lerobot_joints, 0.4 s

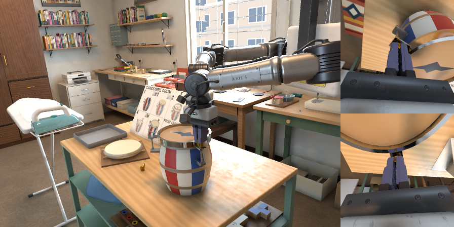R joints 91 6 -97 69 -86 84 23, 589 35 229, 0 0 -100, 65 -76 0, 3. L joints 94 30 -104 67 98 -81 -108, 658 228 229, 0 0 -100, 58 -81 0, 3. Torso joints 391. Base. Camera 904 927 536, -21 -94 -29, -97 23 -7
{"right_j1.pos": 91.4, "right_j2.pos": 5.7, "right_j3.pos": -97.3, "right_j4.pos": 69.3, "right_j5.pos": -86.1, "right_j6.pos": 83.6, "right_j7.pos": 22.9, "right_grip.pos": 3, "left_j1.pos": 94.5, "left_j2.pos": 29.8, "left_j3.pos": -103.7, "left_j4.pos": 67.1, "left_j5.pos": 98.2, "left_j6.pos": -80.9, "left_j7.pos": -108.3, "left_grip.pos": 3, "t1.pos": 391.2, "forward.pos": 0.0, "left.pos": 0.0, "turn_left.pos": 0.0}

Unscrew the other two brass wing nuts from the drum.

{"right_j1.pos": 90.8, "right_j2.pos": 5.7, "right_j3.pos": -96.2, "right_j4.pos": 69.1, "right_j5.pos": -87.0, "right_j6.pos": 84.4, "right_j7.pos": -32.1, "right_grip.pos": 1, "left_j1.pos": 95.5, "left_j2.pos": 29.6, "left_j3.pos": -105.7, "left_j4.pos": 67.3, "left_j5.pos": 99.5, "left_j6.pos": -79.8, "left_j7.pos": -53.8, "left_grip.pos": 0, "t1.pos": 391.3, "forward.pos": 0.0, "left.pos": -0.2, "turn_left.pos": 0.0}
